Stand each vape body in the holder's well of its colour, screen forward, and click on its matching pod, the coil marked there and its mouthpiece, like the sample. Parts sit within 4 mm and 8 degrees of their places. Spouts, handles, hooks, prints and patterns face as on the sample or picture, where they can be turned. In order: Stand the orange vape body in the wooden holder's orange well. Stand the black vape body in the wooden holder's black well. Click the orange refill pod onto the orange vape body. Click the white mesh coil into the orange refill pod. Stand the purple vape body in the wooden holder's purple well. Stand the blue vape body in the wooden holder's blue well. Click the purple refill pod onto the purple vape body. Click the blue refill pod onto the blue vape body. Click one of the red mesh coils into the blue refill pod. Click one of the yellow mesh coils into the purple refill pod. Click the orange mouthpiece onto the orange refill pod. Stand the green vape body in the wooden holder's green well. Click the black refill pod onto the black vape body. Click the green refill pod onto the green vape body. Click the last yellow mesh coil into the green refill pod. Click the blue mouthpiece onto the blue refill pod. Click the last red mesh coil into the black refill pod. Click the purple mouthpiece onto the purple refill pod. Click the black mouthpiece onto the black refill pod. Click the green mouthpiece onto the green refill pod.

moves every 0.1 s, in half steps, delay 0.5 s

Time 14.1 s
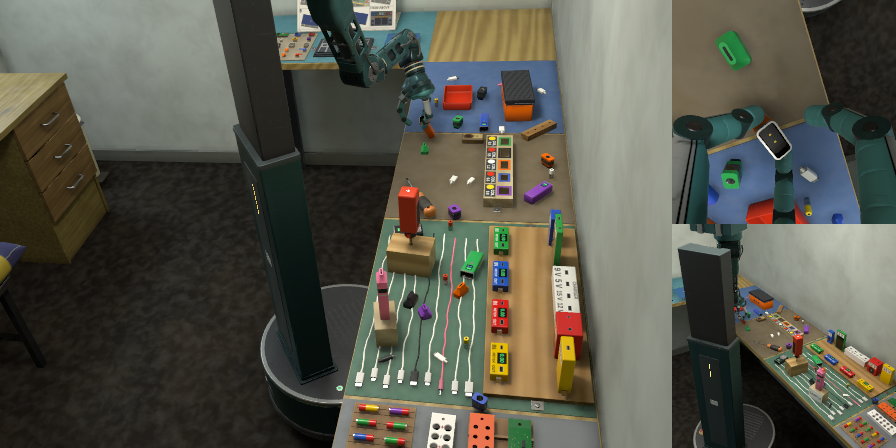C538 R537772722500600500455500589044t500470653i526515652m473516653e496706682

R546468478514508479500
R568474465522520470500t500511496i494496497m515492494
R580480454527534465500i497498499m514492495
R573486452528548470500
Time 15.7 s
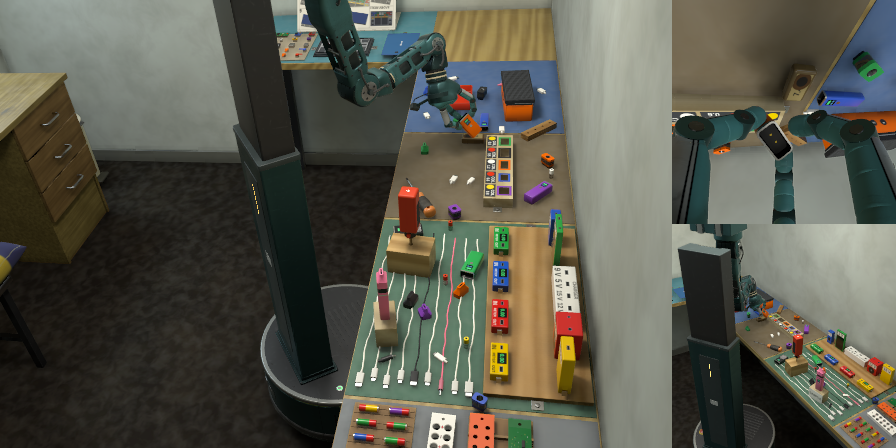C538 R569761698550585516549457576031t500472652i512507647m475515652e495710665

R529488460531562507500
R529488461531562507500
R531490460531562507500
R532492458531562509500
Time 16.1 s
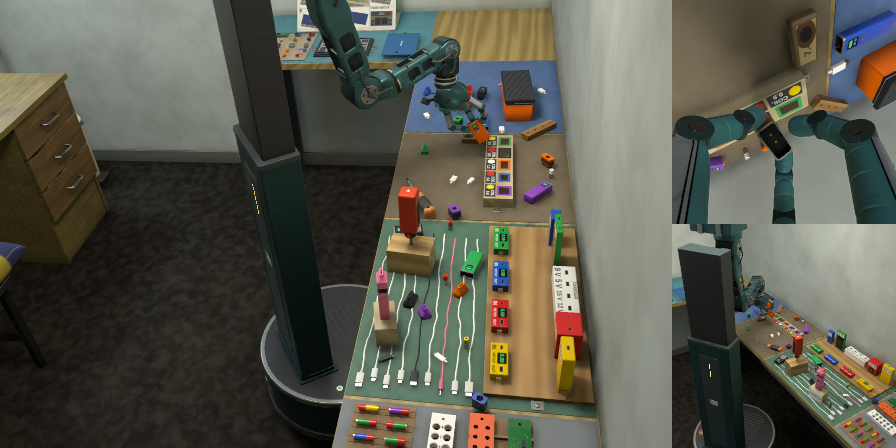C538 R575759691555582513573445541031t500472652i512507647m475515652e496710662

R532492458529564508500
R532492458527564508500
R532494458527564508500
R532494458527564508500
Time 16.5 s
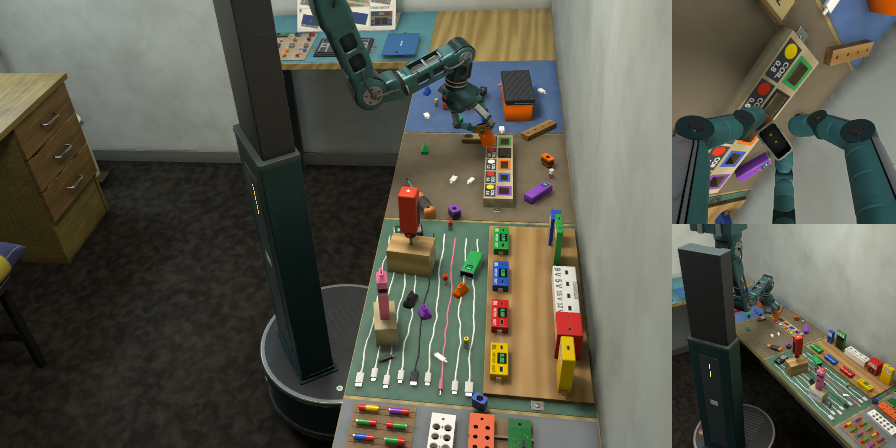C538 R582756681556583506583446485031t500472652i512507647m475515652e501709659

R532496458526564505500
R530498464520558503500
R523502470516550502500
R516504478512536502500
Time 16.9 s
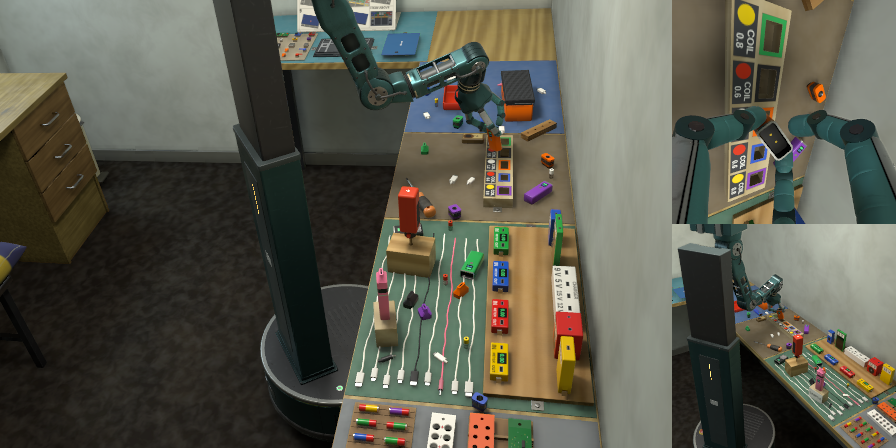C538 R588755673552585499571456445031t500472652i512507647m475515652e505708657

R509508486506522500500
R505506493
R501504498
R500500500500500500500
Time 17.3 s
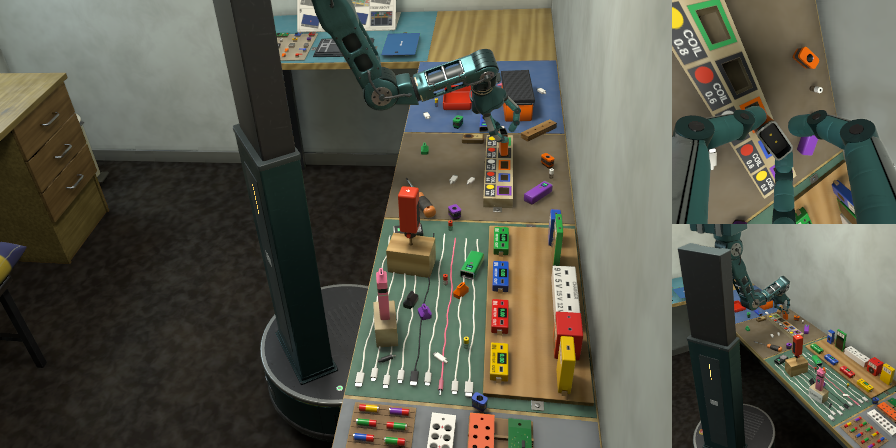C538 R594755665547588492540471413031t500472652i512507647m475515652e508707654

hold
hold
R496510499504498501500
R494520500505498504500
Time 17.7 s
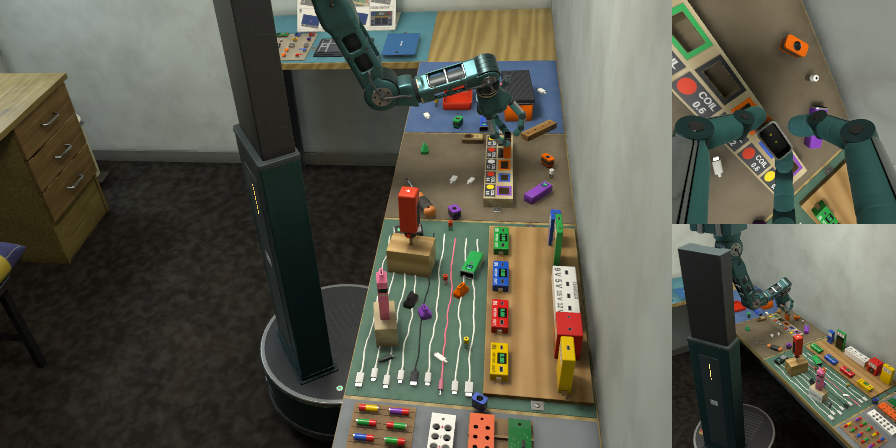C538 R596756662545589489528475407031t500472652i512507647m475515652e509707653

R494528500
R498530499
R498530499
R498524499
R500524500
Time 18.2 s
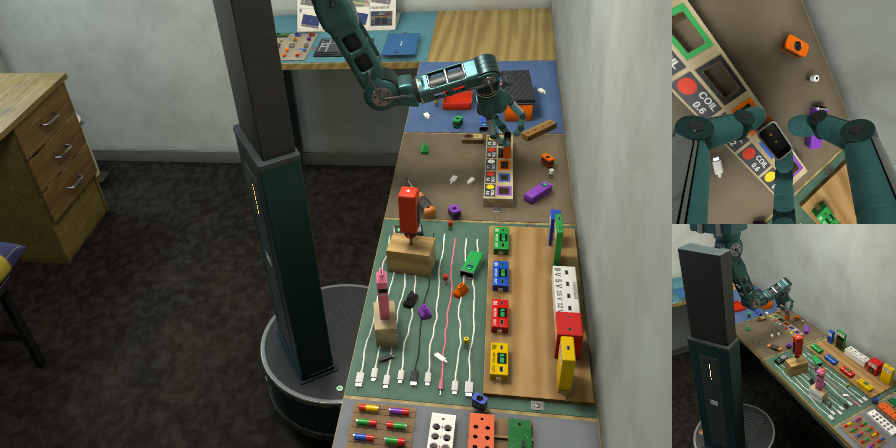C538 R596757663545589490528476407031t500472652i512507647m475515652e509707652

R500528500
R500526500
R499522502
R500512500
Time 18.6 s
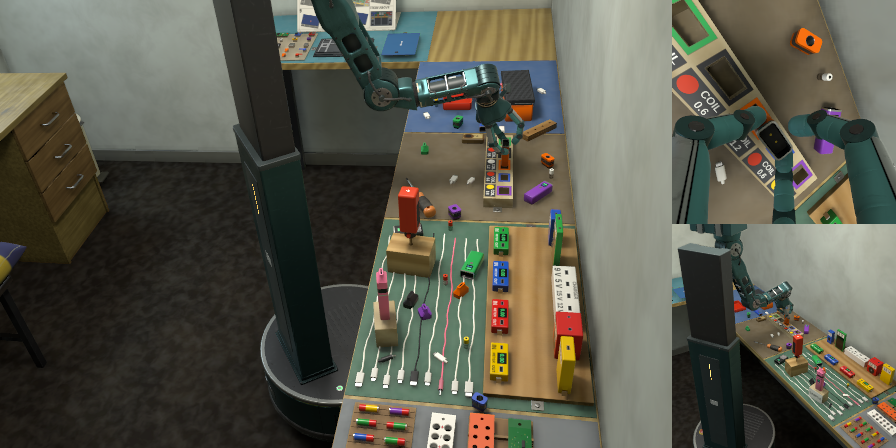C538 R595763662543590492529478407031t500472652i512507647m475515652e509707652

R500504500
hold
hold
Rt500506498m507496498
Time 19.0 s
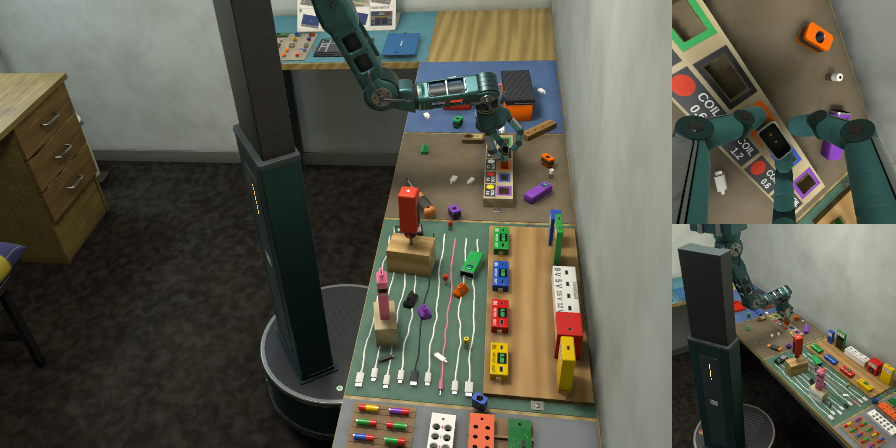C538 R595769662543590492529478407031t500472652i512507647m475515652e509707652

R500500500t500499500m501500500
Ri501501500m499500500
Rt500499500i502501500m499501500
Rt500498500i503502501m498501500
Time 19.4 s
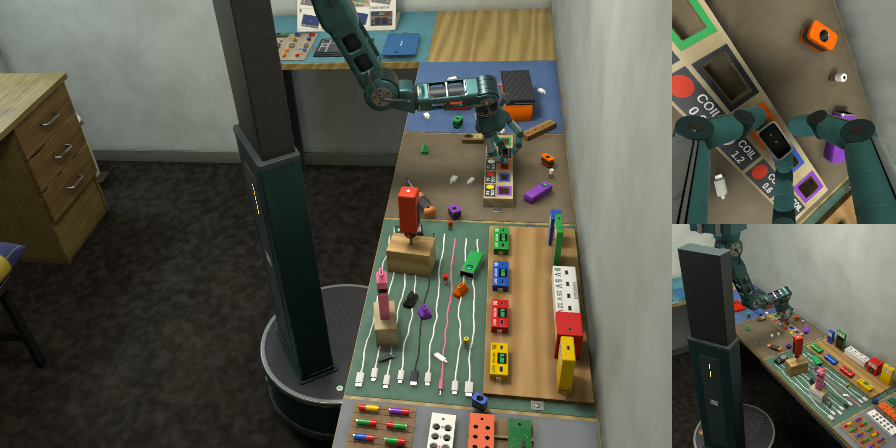C538 R595770662543590492529478407032t500471652i512507647m474515652e509707652

Rt500497500m498501500
Rt500493500i512507503m494504500
Ri514508504m495503500
Rt500497500i513508504m498501500
R500500500i508505502
Ri505503501
hold
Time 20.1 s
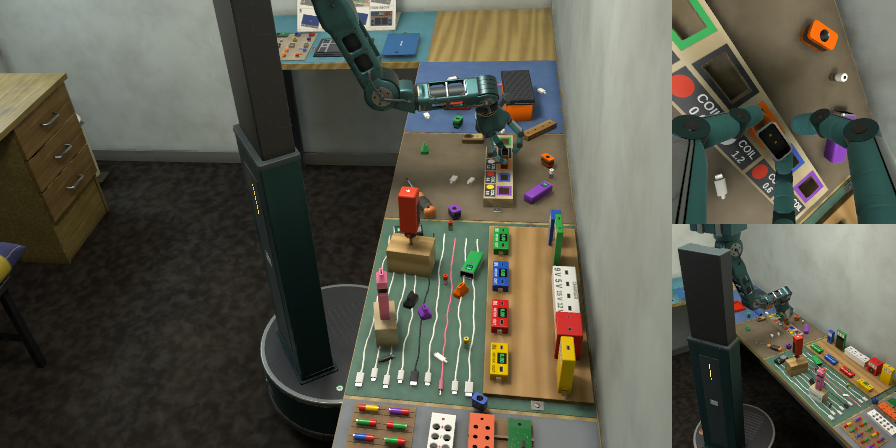C538 R595770662543590492529478407041t500467652i517510648m471517652e509707652

hold
R497490501t500495500i505503500m495503500
R493480502t500489500i510506500m491505500
R484470503t500485500i514508500m487508500
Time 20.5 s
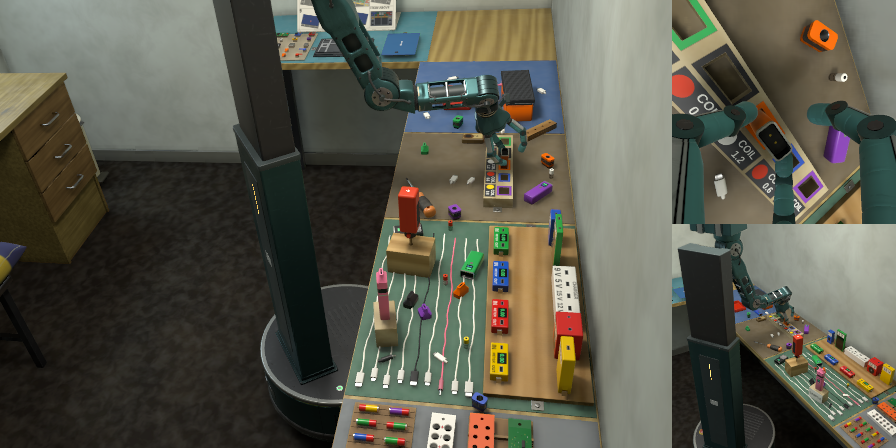C538 R595770662543590492529478407056t500464652i530518652m468518652e509707652

R471464502501500503500t500486500i513508500m487507500
R447472504502500507500
R427486503502500511500
R407500505503500514500
R398504506503500516500
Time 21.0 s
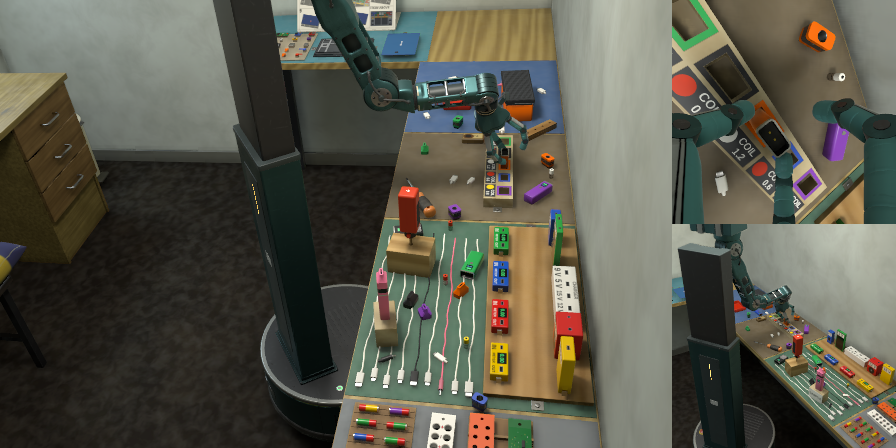C538 R594768663543590492529478407066t500459652i535520652m465520652e508707652

R394508506503500516500
R394510506503498516500
R394512506503498516500
R394512504502500518500
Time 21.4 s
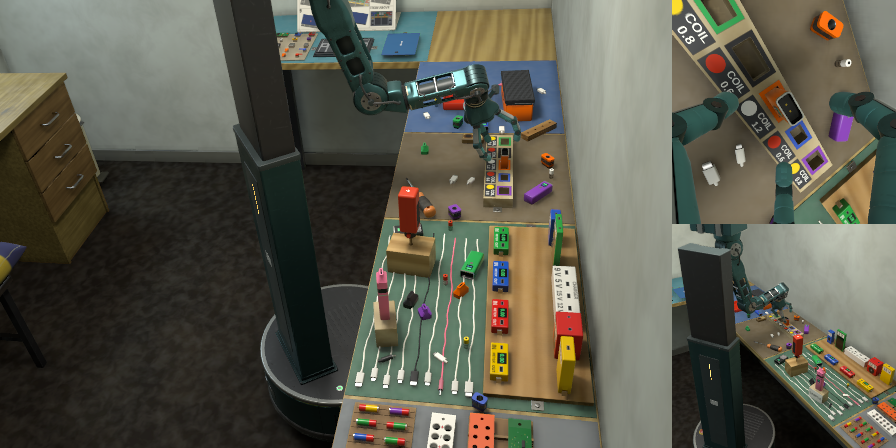C538 R584762663539592493530480407093t500445652i548527652m453527652e500710652

R394512504502500518500
R398512506503500516500
R409510505503500514500
R424508505502500511500
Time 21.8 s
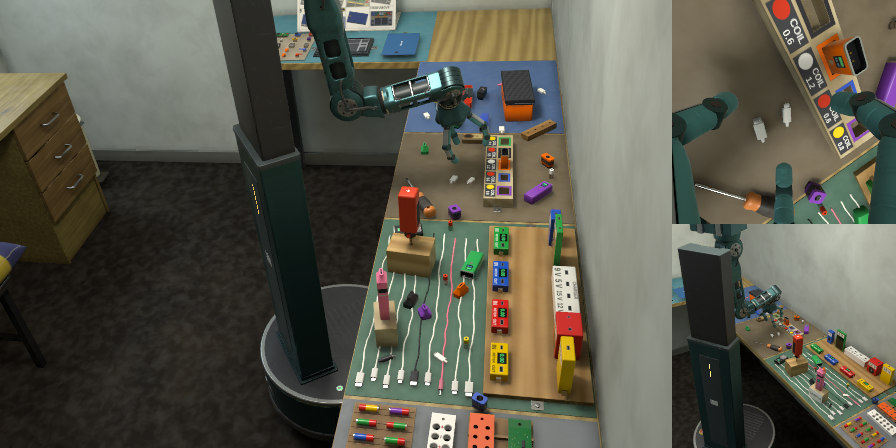C538 R562764665529595495532485406094t500445652i548528652m452528652e485712653

R448506503501500509500
R470504502500500506500
R487502502
R496502501
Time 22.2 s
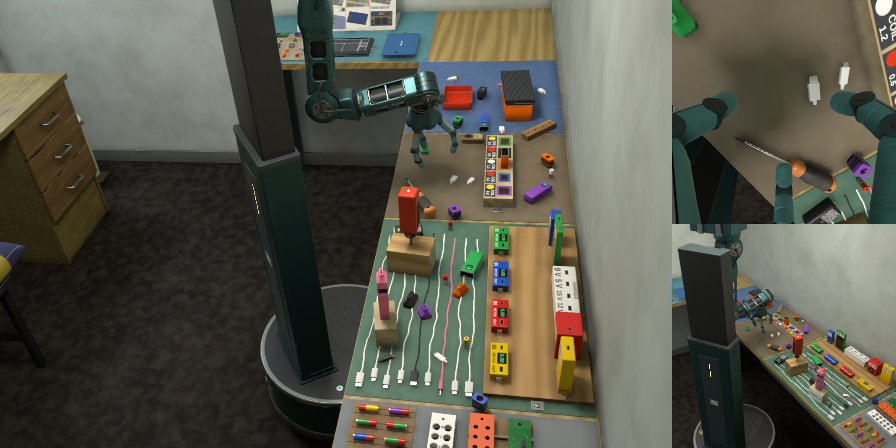C538 R537767666517599497534492406094t500445652i548528652m452528652e466712653

hold
hold
B499500499
B496500491
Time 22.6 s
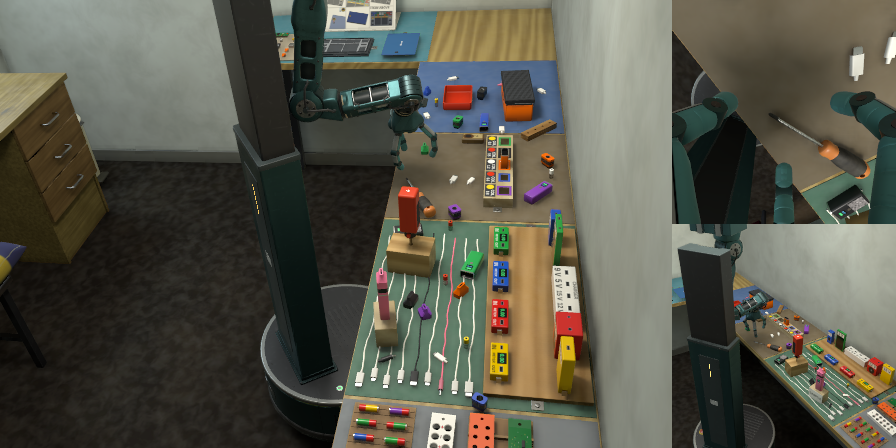C538 R527767666512599498534494406094t500445652i548528652m452528652e460711654

B491500477
B484501459
R497498497 B478501445
B473502434
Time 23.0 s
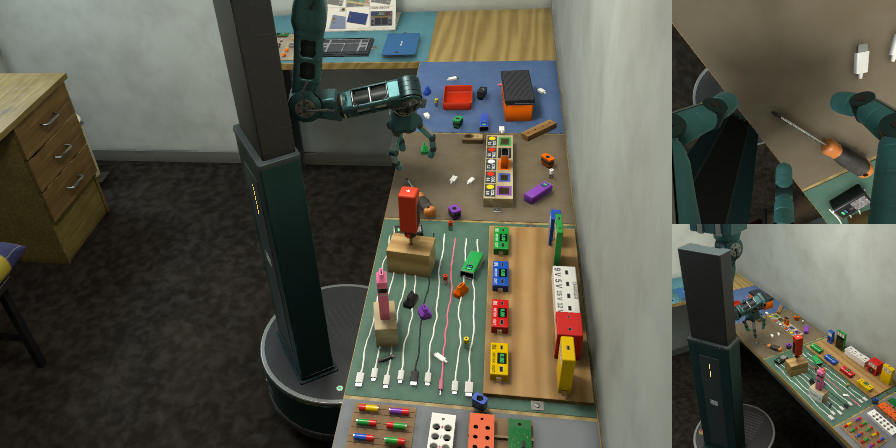C538 R526768667511599498534494406094t500445652i548528652m452528652e460711654

B470502427
B469502424
B471502427
B474502433
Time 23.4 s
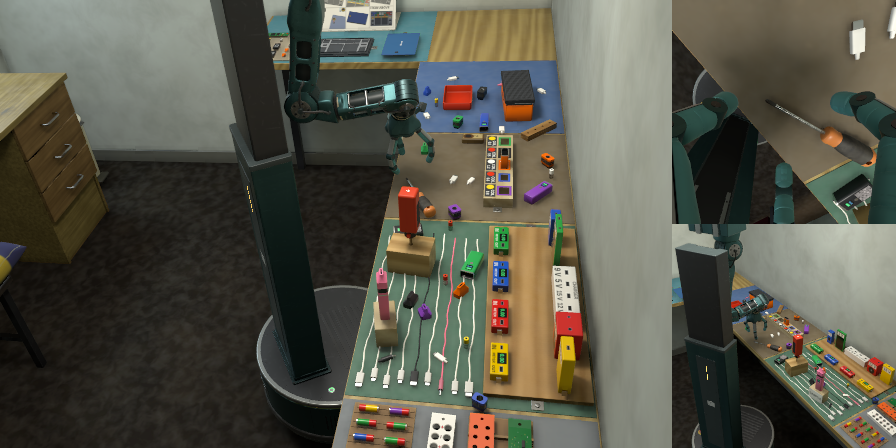C538 R524768660511599497527494404094t500445652i548528652m452528652e457711652

B477502444
B482501458
B489501475
B496501489
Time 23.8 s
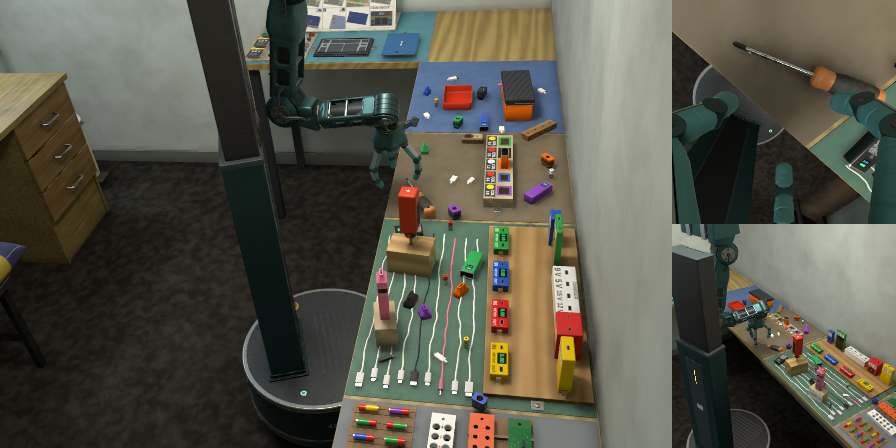C538 R513768643510599495507494400094t500445652i548528652m452528652e447711649

R504502502 B500501489
B501501476
B501501457
B500501443
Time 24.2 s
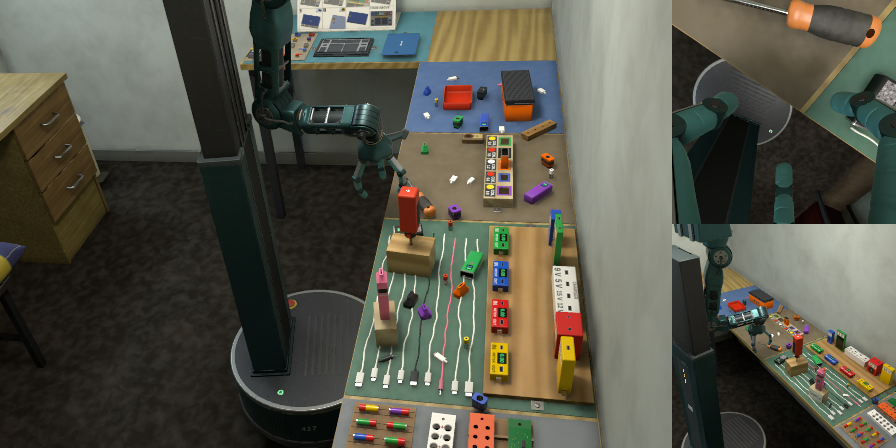C538 R504768632510599494492494400094t500445652i548528652m452528652e439711648

B500501434
R498498498 B500501429
B500501428
R502500499 B500501432
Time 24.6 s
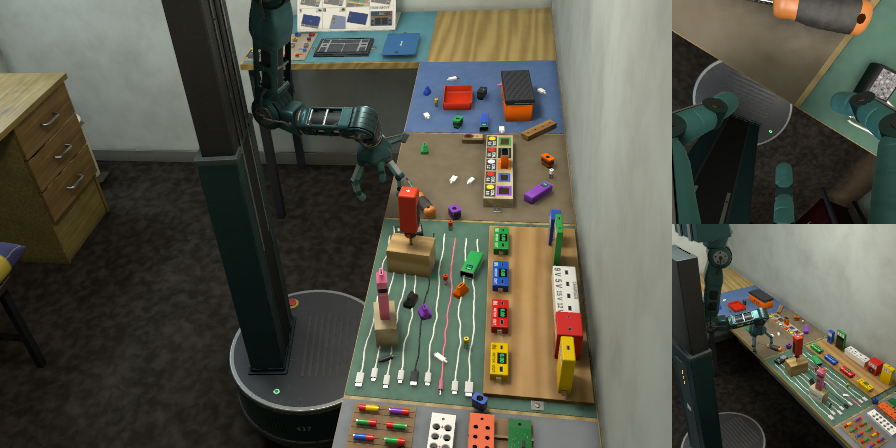C538 R503768627509599493485494401094t500445652i548528652m452528652e439711648

B501501440
B501501453
B500501468
B500501485
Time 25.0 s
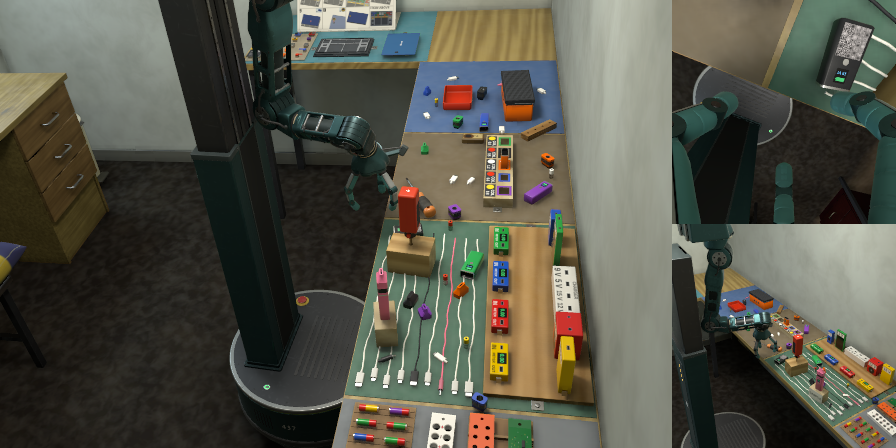C538 R499768615508599491468494405094t500445652i548528652m452528652e440711647

R501500502
hold
hold
R500500500
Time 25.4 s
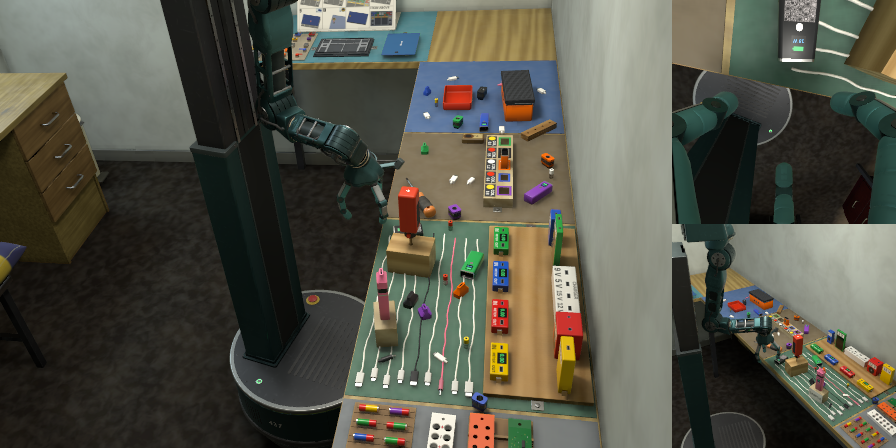C538 R495768605506599490453494412094t500445652i548528652m452528652e441711646

hold
hold
R507502501501500502500 B500500500
R518504499504500503500
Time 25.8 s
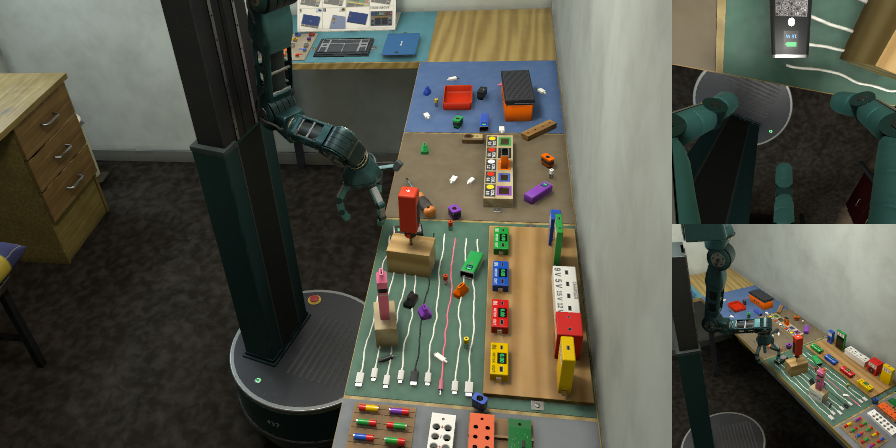C538 R494768604506599490452494413094t500445652i548528652m452528652e441711645

R536508494506498503500
R548512492509496504500
R552516487510498506500
R549518482510500506500
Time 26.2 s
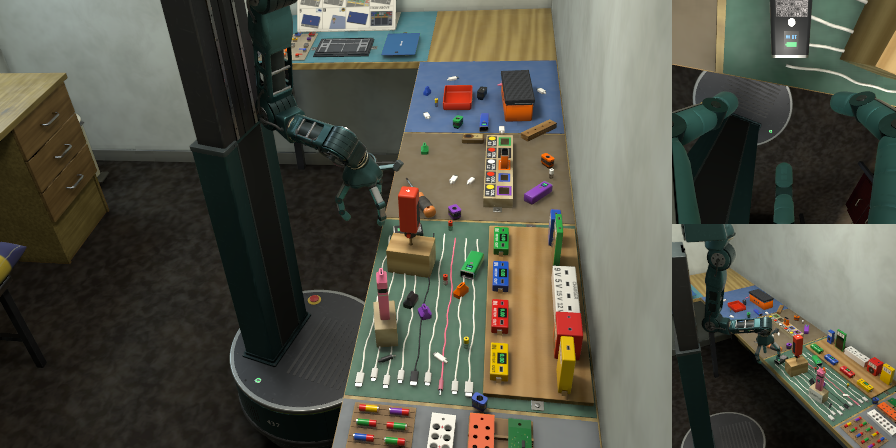C538 R495768604506599490452494413094t500445652i548528652m452528652e441711645

R534518483507500505500
R518514488505500502500
R506506494
hold
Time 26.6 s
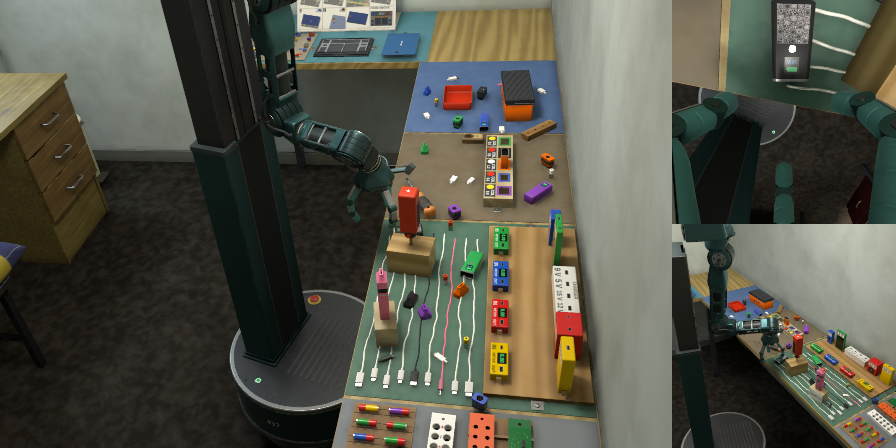C538 R503770603502600496453498412094t500445652i548528652m452528652e448712636

hold
R499512503500504500500t500506500i495497500m505497500
R498524505t500512500i490494500m510494500
R498532505t500512500i489494500m511494500
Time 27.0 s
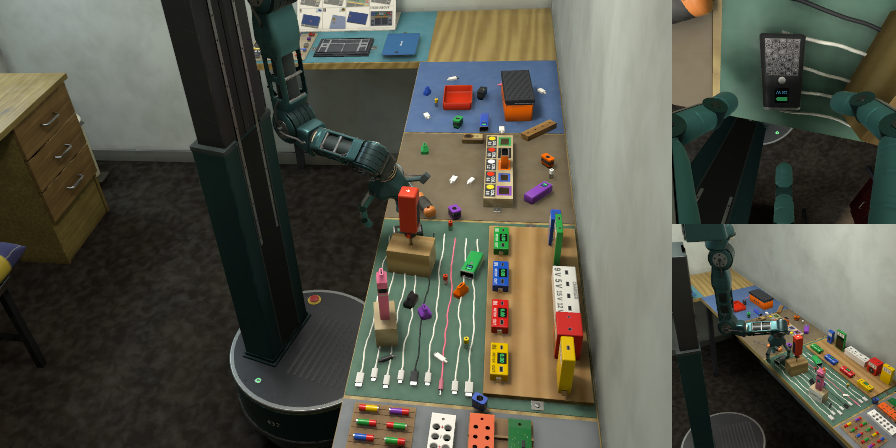C538 R508773600500600500453500412094t500445652i548528652m452528652e453713631

R499532503t500512500i489494500m510494500
R501530502t500512500i490494500m510494500
R500528500t500512500i490494500m510494500
R500522500t500501500i498499500m502499500
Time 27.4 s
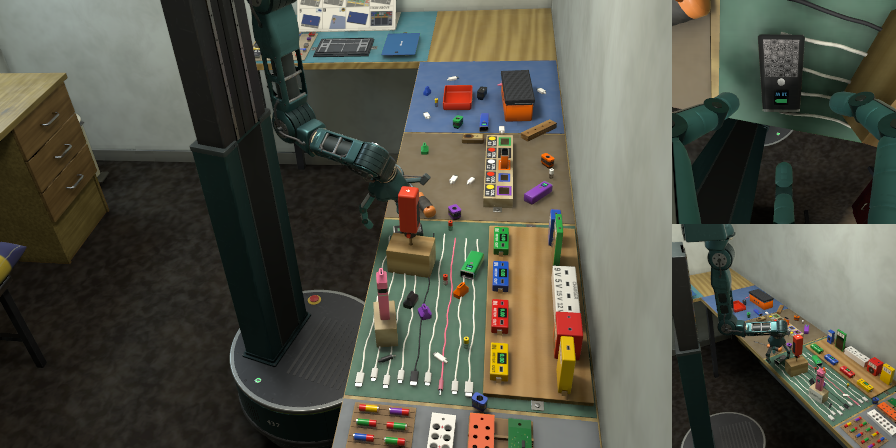C538 R508775600500600500452500412084t500451652i544525652m456525652e453713631

R500514500t500501500i498499500m502499500
R502508499t500503500i497498500m504498500
hold
Rt500501500i499499500m501500500
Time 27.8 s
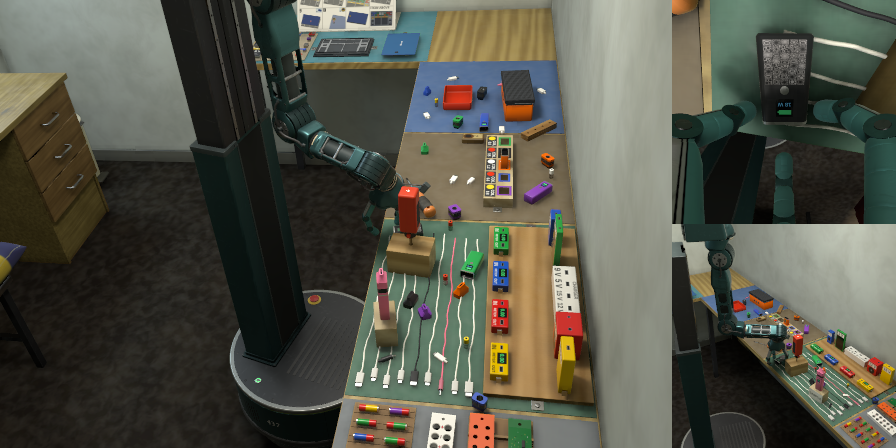C538 R508781601500600500452500412058t500464653i533519652m467519652e453713631

Rt500500499m502499499
R500500500500502500500
hold
Rt500501500
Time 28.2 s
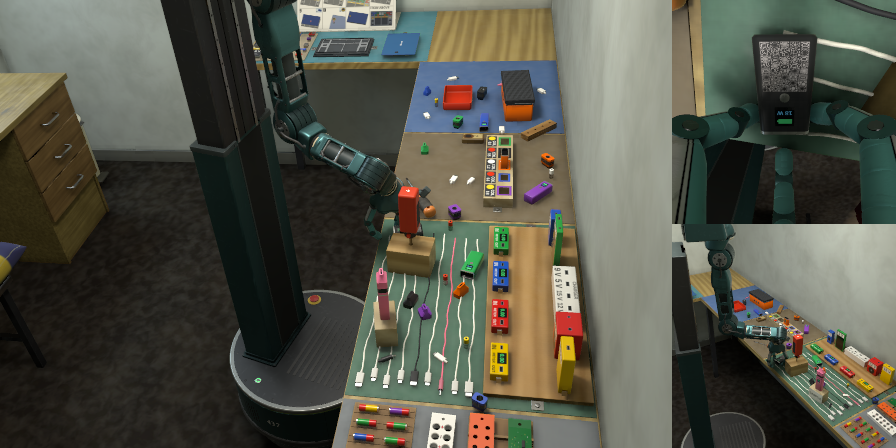C538 R508784601500600500452500412050t500468653i529517652m471517653e453713630

hold
R500496500
R500490500
R500480500t500502500
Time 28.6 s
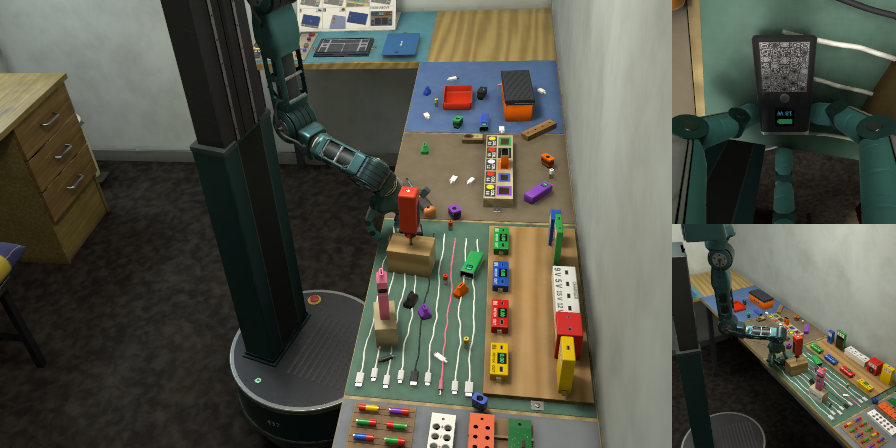C538 R508784601500600500451500413050t500468652i529517652m471517652e453713631

R500472500i499499500
R500466500
R498460501
R500460500i498498499
R500464500
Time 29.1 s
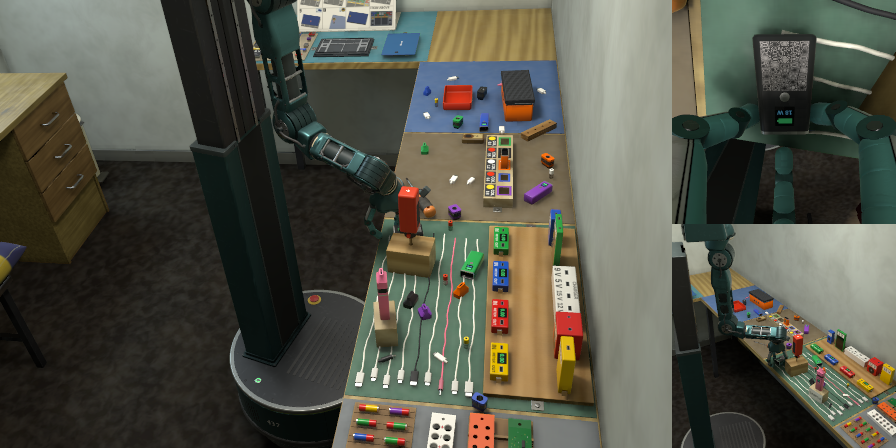C538 R508783601500600500451500413049t500468652i529517652m472516652e453713631

R500472500
R500480500
hold
hold
